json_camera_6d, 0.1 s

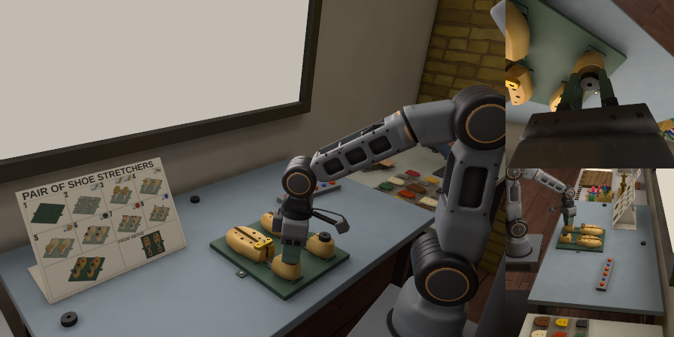R 85 188 896, -8 91 41, -10 40 -91, 28. Base. Camera 600, 5 -92 -40
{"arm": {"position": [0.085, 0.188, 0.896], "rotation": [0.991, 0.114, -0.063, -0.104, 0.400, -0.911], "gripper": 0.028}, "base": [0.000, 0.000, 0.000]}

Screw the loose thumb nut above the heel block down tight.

{"arm": {"position": [0.085, 0.188, 0.896], "rotation": [0.991, 0.118, -0.061, -0.104, 0.407, -0.907], "gripper": 0.038}, "base": [0.000, 0.000, 0.000]}
